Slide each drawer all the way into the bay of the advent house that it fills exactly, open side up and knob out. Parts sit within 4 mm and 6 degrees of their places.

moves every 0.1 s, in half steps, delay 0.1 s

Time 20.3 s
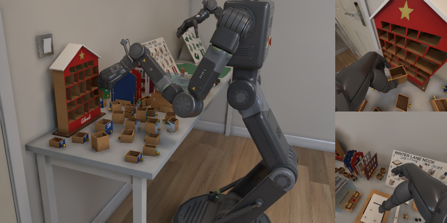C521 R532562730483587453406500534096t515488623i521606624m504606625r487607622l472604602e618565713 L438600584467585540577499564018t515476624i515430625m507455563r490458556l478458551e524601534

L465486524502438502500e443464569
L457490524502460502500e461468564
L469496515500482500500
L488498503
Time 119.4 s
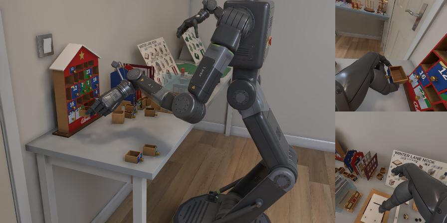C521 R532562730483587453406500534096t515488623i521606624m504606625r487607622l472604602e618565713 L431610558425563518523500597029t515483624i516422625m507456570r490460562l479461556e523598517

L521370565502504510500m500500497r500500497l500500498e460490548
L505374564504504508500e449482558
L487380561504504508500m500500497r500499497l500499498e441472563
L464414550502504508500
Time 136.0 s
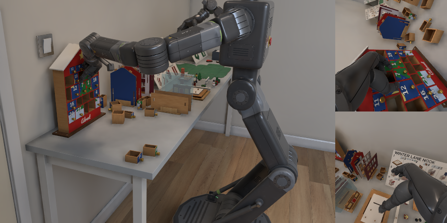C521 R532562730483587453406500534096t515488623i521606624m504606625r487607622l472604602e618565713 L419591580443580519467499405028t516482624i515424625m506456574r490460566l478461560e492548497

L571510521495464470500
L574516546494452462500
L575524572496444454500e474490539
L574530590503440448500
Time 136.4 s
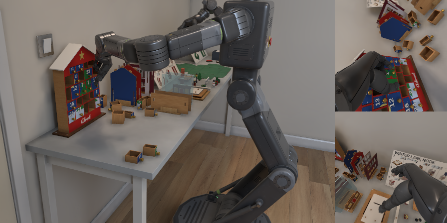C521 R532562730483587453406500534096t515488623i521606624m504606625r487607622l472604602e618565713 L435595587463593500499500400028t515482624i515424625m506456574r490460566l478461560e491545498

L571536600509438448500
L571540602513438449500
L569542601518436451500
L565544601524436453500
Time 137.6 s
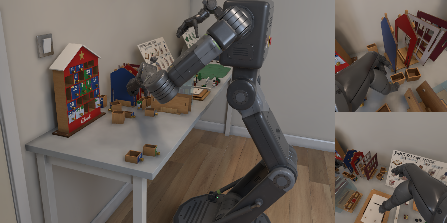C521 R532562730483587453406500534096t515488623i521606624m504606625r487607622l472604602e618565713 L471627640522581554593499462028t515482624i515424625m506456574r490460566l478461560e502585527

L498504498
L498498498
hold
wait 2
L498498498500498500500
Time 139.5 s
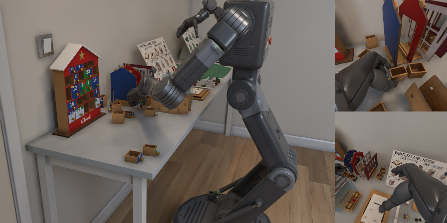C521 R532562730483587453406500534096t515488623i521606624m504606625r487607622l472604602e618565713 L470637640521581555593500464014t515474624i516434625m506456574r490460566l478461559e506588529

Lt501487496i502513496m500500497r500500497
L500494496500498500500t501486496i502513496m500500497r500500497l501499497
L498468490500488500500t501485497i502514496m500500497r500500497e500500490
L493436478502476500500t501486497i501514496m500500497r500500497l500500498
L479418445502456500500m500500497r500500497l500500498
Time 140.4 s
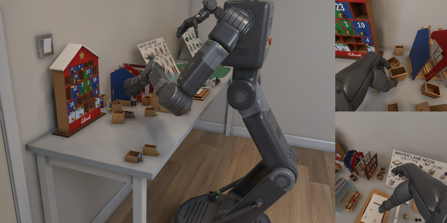C521 R532562730483587453406500534096t515488623i521606624m504606625r487607622l472604602e618565713 L460618618491579561599500515012t515473624i515435625m506456566r490460559l479460554e513592517

L436492373504430502500m500500497l500499498e532512469
L432508375504430502500e529512483
L430522382504430502500m500499498r499499499l500499498e522514499
L419536394504428502500e511516525
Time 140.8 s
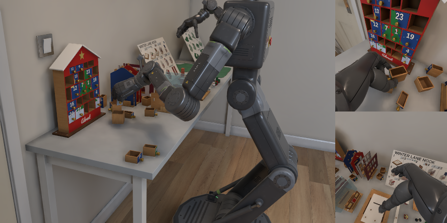C521 R532562730483587453406500534096t515488623i521606624m504606625r487607622l472604602e618565713 L446618593462577552580500560013t515473624i515435625m506456563r490459557l478459552e519594513

L414546414502430502500e498516550
L416534454502444502500r500498499e481508567
L428520489500464502500e473498569
L456506504500482500500
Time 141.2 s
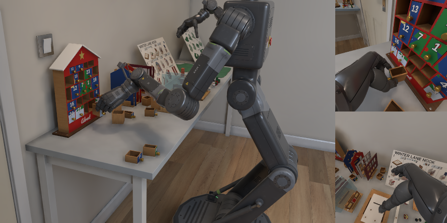C521 R532562730483587453406500534096t515488623i521606624m504606625r487607622l472604602e618565713 L429625581444575534552500586013t515473624i515435625m506455563r490457556l478458551e516596524

L484502501
hold
hold
hold
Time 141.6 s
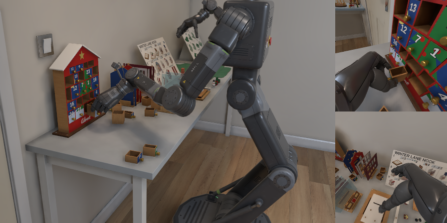C521 R532562730483587453406500534096t515488623i521606624m504606625r487607622l472604602e618565713 L427625582443575533549499587013t515473624i515435625m506455563r490457556l478458551e515595526

L492500502500502504500
L486500505500502506500
L484500503
L484502501500496502500
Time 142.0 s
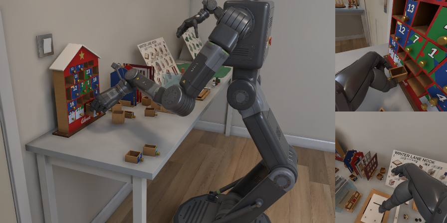C521 R532562730483587453406500534096t515488623i521606624m504606625r487607622l472604602e618565713 L425625583441574533550501587013t515473624i515435625m506455563r490457556l478458551e515595527

L477498511496482492500
L475492523493470484500
L481490521495474488500
hold
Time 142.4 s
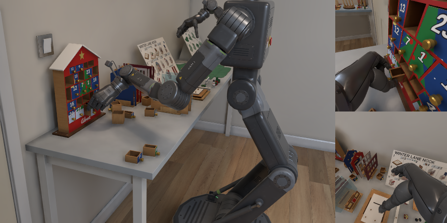C521 R532562730483587453406500534096t515488623i521606624m504606625r487607622l472604602e618565713 L421625585443579523538501593013t515473624i515435625m506455563r490457556l478458551e511593537

hold
hold
hold
hold
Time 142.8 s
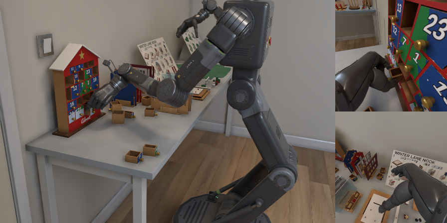C521 R532562730483587453406500534096t515488623i521606624m504606625r487607622l472604602e618565713 L420625585442579521535501594013t515473624i515435625m506455563r490457556l478458551e510592541

Lt500486496
hold
L502500500500500498500
hold
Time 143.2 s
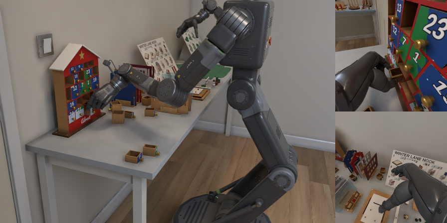C521 R532562730483587453406500534096t515488623i521606624m504606625r487607622l472604602e618565713 L420625586443579521535501594013t515473624i515435625m506455563r490457556l478458551e510592541

L500498498500500500500
L500498498
hold
L494498500t500493498i501507498
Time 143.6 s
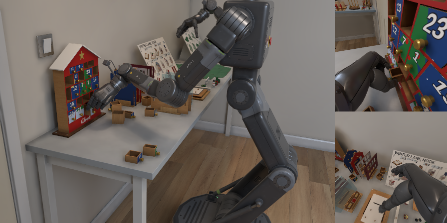C521 R532562730483587453406500534096t515488623i521606624m504606625r487607622l472604602e618565713 L420625586443579521535501594013t515472624i515435625m506455563r490457556l478458551e510592541

L484498505500500498500t501500500i500501500
L480498507t500501500i500499500
L488498503500500500500t500501500i500499500
Lt500502500i500498500
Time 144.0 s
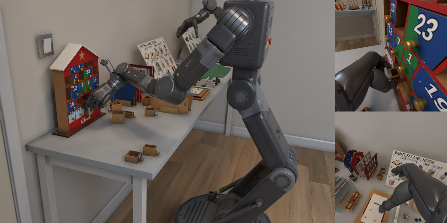C521 R532562730483587453406500534096t515488623i521606624m504606625r487607622l472604602e618565713 L417625587443580521535501594016t515474624i515433626m506455563r490457556l478458551e508590543

Lt500503500i500498500
L508500494t500508500i500492500m500501504r500502504l500501503
L520502491i500492500m500501506r500501503
L540508492m500500506r500502507l501502506e519516477
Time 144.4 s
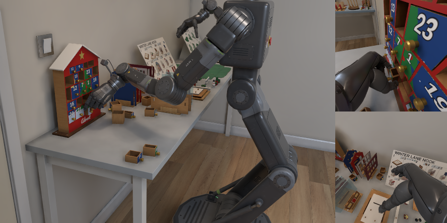C521 R532562730483587453406500534096t515488623i521606624m504606625r487607622l472604602e618565713 L419625586443580521535501594025t515481624i515426626m506456566r490458558l478459553e509591542

L560518499m500500506r500501504l500501503e529524475
L560522511m500500505r500500504
L533516524m500501504r500500502l500500502
L499508528r500500502
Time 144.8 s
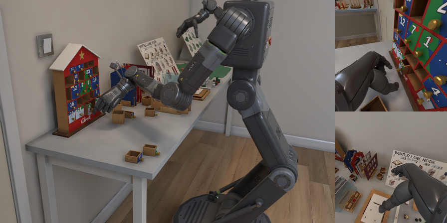C521 R532562730483587453406500534096t515488623i521606624m504606625r487607622l472604602e618565713 L429629588443579521535501594028t515483624i515423626m506456573r490459564l478460556e514595540

L473504521r500500502
L467500514m500500501r500500502l501500501
L474498507r500501501l501500501
L484498503
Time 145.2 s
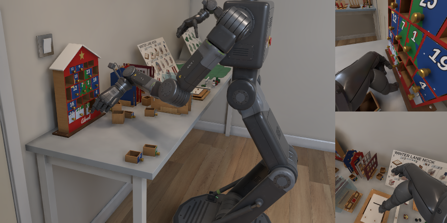C521 R532562730483587453406500534096t515488623i521606624m504606625r487607622l472604602e618565713 L424629592443580521535501594028t515483624i515423626m506457574r490459566l479460558e511593546

L490496502l500501501
L510498496
L541498490502500502500
L574494494502500504500e538530466
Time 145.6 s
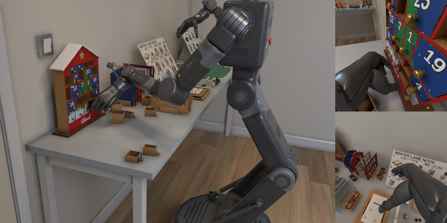C521 R532562730483587453406500534096t515488623i521606624m504606625r487607622l472604602e618565713 L426629592443579521535501594028t515483624i515423626m506457574r490460566l478461559e512594545

L599488513504500508500e547532474
L610484537504500510500e552530499
L611486557506498510500e553528521
L607496569505498512500e550524536
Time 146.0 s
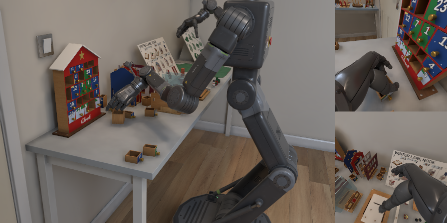C521 R532562730483587453406500534096t515488623i521606624m504606625r487607622l472604602e618565713 L444627597439576523535501594028t515483624i515423626m506457574r490460566l478461559e520599542

L599512573505500512500e550520544
L573530558504500510500e542514538
L542544534504500506500e531508526
L515542511e515504511
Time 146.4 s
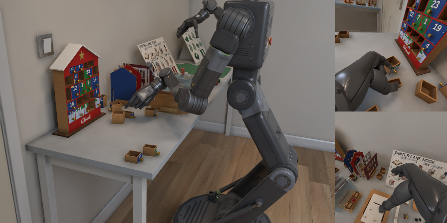C521 R532562730483586453406500534096t515488623i521606624m504606625r487607622l472604602e618565713 L462632610433570524535500594028t515483624i515423626m506457574r490460566l478461559e531603550

L504522500
hold
hold
hold
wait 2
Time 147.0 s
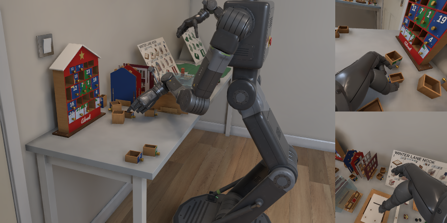C521 R532562730483587453406500534096t515488623i521606624m504606625r487607622l472604602e618565713 L463634611433569525535500594028t515483624i515423626m506457574r490460566l478461559e532603550

L496498498
hold
hold
hold
L500510498t500495500i500506500
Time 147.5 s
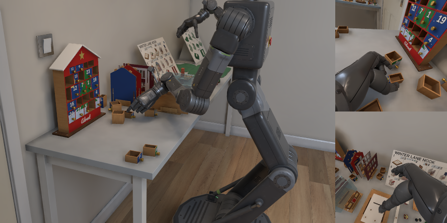C521 R532562730483587453406500534096t515488623i521606624m504606625r487607622l472604602e618565713 L463634611433570525535500594028t515483624i515423626m506457574r490460566l478461559e532603550

L500522498
L500528500i500507500
L500526500t500496500i500507500
L500520498t500496500i500507500
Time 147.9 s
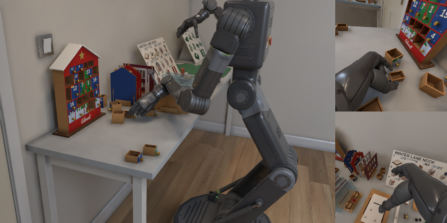C521 R532562730483587453406500534096t515488623i521606624m504606625r487607622l472604602e618565713 L463639611433569525535500594019t515478624i515431626m506457574r490460566l478461559e533604551

L500512498t500496500i500507500
L498504500t500496500i501507500
Lt500497499i501505498
Lt501492498i502509497m500500498r500500498l501499498
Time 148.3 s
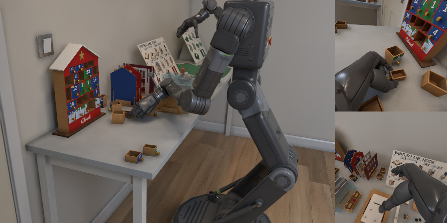C521 R532562730483587453406500534096t515488623i521606624m504606625r487607622l472604602e618565713 L463641611433569525535500594014t515476625i515436626m506457574r490460566l478461559e533604551

L500500498t501486496i502514495m500500497r500500497
Lt501485496m500500497r500500497l501499497
L500494496t501485497i502514496m500500497r500500497
L496470494500500502500m500500497r500500497l500500498
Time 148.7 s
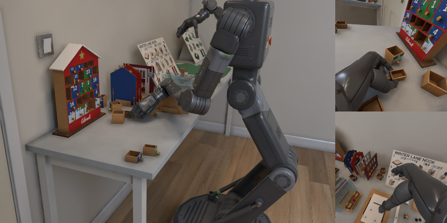C521 R532562730483587453406500534096t515488623i521606624m504606625r487607622l472604602e618565713 L463641611433570525535500594013t515475624i515437625m506457571r490460563l479460557e533604551

L493440488502502504500m500500497r500500497l500500498
L480416467504506506500m500500497r500500497l500500498e476496457
L467404444504508508500e467494434
L455394432504508510500m500500497r500499497l500499498e463488428
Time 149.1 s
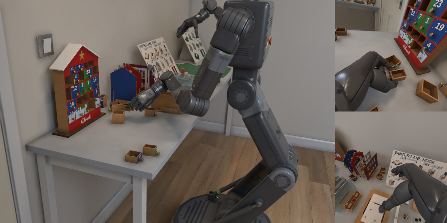C521 R532562730483586453406500534096t515488623i521606624m504606625r487607622l472604602e618565713 L459626605431566528538500593013t515474624i516437626m507456567r490460559l479460554e529603542

L453396432504508508500e465484434
L451392436504508508500m500500497l500499498e461480440
L451394442504508508500e458476448
L448392447504508508500m500499498r500499499l500499499e456472458
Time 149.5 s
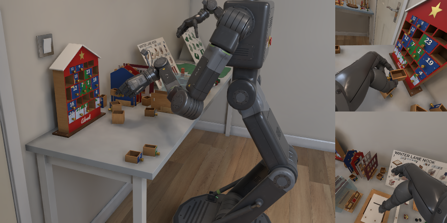C521 R532562730483587453406500534096t515488623i521606624m504606625r487607622l472604602e618565713 L451607594429562534543500590013t515474624i516437626m507456564r490459557l478459552e523601532

L444388449504506508500e454466466
L438396459504506508500e451464480
L429404471504506508500t502486496r499498499e448462489
L432438491e458470504
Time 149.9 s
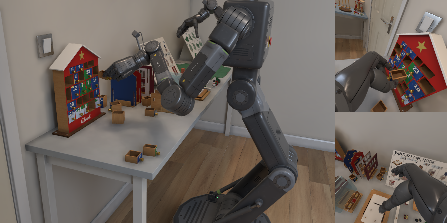C521 R532562730483587453406500534096t515488623i521606624m504606625r487607622l472604602e618565713 L437583584428557539548500588013t515474624i516437626m507455563r490458556l478458551e511592524

L442468505502502502500
L466490508
L486496501500502502500
hold
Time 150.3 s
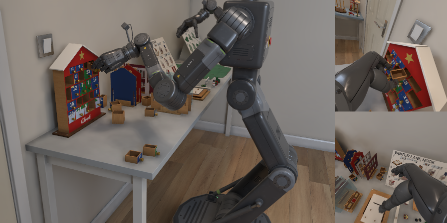C521 R532562730483587453406500534096t515488623i521606624m504606625r487607622l472604602e618565713 L429578586428556540549500587013t516474624i516437626m507455563r490457556l478458551e507589526

L502500496
hold
hold
hold
hold
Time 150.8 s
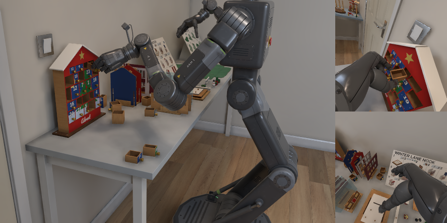C521 R532562730483587453406500534096t515488623i521606624m504606625r487607622l472604602e618565713 L429579585428556541549500587013t516474624i516437626m507455563r490457556l478458551e507589526

hold
L492500500500498498500
L484500501502498496500
L480502501
L482502501500496496500
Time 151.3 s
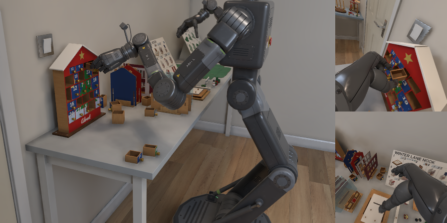C521 R532562730483587453406500534096t515488623i521606624m504606625r487607622l472604602e618565713 L427579586428556540548499588013t516474624i516437626m507455563r490457556l478458551e507589527

L477494511491482482500
L475482525485468469500
L481482523489474475500
L492494510495488488500
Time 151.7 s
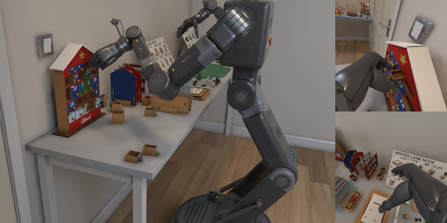C521 R532562730483587453406500534096t515488623i521606624m504606625r487607622l472604602e618565713 L422577589432569525534499594013t516474624i516437626m507455563r490457556l478458551e499582543

hold
hold
hold
hold
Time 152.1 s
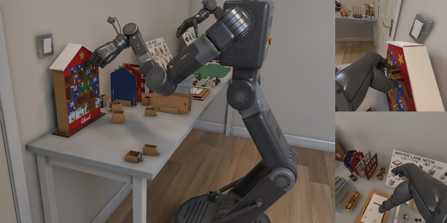C521 R532562730483587453406500534096t515488623i521606624m504606625r487607622l472604602e618565713 L422578589433571524533499594013t516474624i516437626m507455563r490457556l478458551e499582543

L488498503t501489498i501511497
L478498507t500496499i500504499
L480498505t500501500i500499500e490486506
Lt500501500i500499500
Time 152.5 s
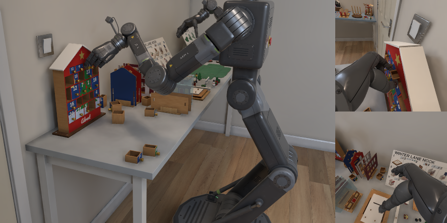C521 R532562730483587453406500534096t515488623i521606624m504606625r487607622l472604602e618565713 L419578590433570524533499594015t515475624i515435626m507455563r490457556l478458551e498580545

Lt500502500i500499500
L504498496t500502500i500498500
L514500493t500506500i500493500m500500502r500501501l500501501
L525502485t500510500i500487499m500501506r500501502l500500503
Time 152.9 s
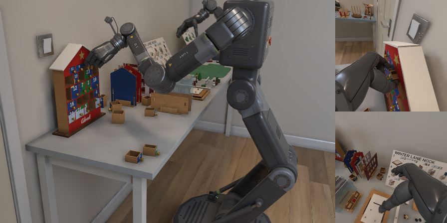C521 R532562730483587453406500534096t515488623i521606624m504606625r487607622l472604602e618565713 L420578590433570524533499594020t515479624i515432626m507455563r490457556l478458551e498580544

L538508462t500515500i500484499r500502506l500501504
L541514440t500510500i500488500m500500506r500501504l501502506
L521512441t500504500m500500506r500501507
L494506460l501500502
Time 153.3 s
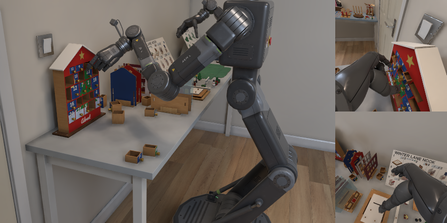C521 R532562730483586453406500534096t515488623i521606624m504606625r487607622l472604602e618565713 L426580582433570524533499594040t515491624i515417625m507456570r490459561l478460557e501584538

L473502485r500501503l500500502
L466500504r500500502
L469500511e485486511
L480498507l501501501
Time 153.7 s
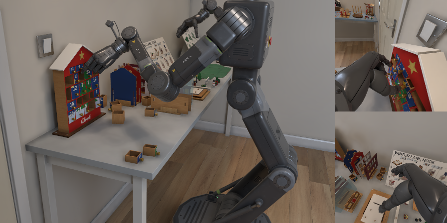C521 R532562730483587453406500534096t515488623i521606624m504606625r487607622l472604602e618565713 L420580581433571524533499594040t515491624i515416626m507456574r490460566l478460559e500584536

L486498501
L498498498
L527502483
L558506463
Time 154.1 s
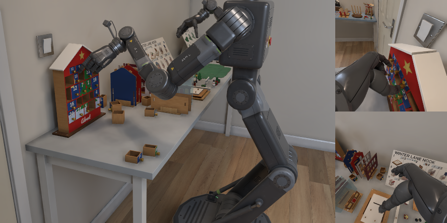C521 R532562730483587453406500534096t515488623i521606624m504606625r487607622l472604602e618565713 L420580580433570524533499594040t515491624i515416626m507456574r490460566l479461560e500584535

L581520436e546536428
L592532412500498502500e561538405
L593544398e575534392
L589548394500498500500e586526388
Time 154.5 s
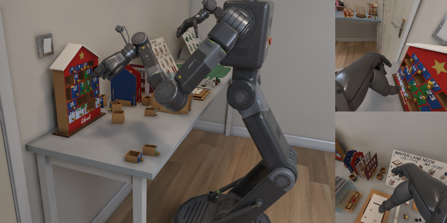C521 R532562730483586453406500534096t515488623i521606624m504606625r487607622l472604602e618565713 L436585567432570524533499595040t515491624i515416626m507456574r490460566l479461560e508589523

L583552394500498500500e594512384
L581556394500496500500e602496381
L577556394e608478381
L575558394e610460383
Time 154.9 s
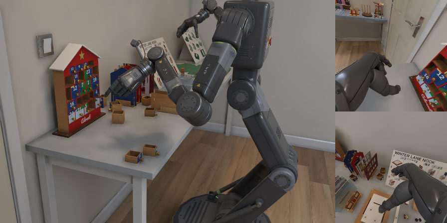C521 R532562730483587453406500534096t515488623i521606624m504606625r487607622l472604602e618565713 L455597543432569523531499595040t515491624i515416626m507456574r490460566l479461560e533591493

L575562394500498500500e610442387
L573566395e607424397
L569570399500498500500e606424421
L567578403e632452458
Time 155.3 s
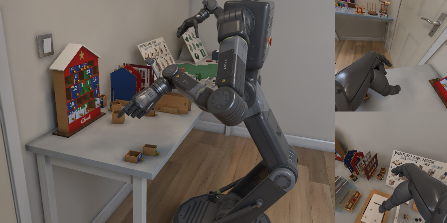C521 R533562730483586453406500534096t515488623i521606624m504606625r487607622l472604602e618565713 L468609525431569523530499595040t515491624i515416626m507456574r490460566l479461560e550581476

L560590411498496500500e648492503
L552598424e636516535
L532594452e594530547
L515578479e546532540
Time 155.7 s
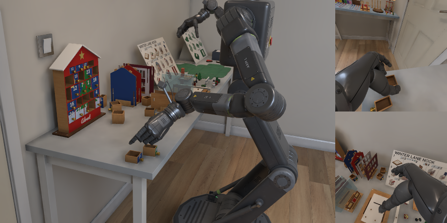C521 R533562730483587453406500534096t515488623i521606624m504606625r487607622l472604602e618565713 L480629507431569521529500596040t515491624i515416626m507456574r490460566l479461560e581578476

L500544498e513522523
L498518502e502508508
hold
hold
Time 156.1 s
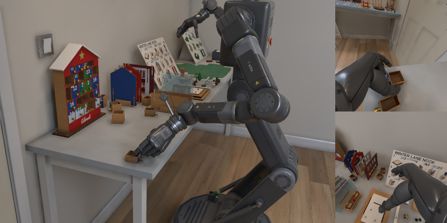C521 R532562730483587453406500534096t515488623i521606624m504606625r487607622l472604602e618565713 L480635507431569521529500596040t515491624i515416626m507456574r490460566l479461560e582580479

hold
hold
hold
L494500500
hold
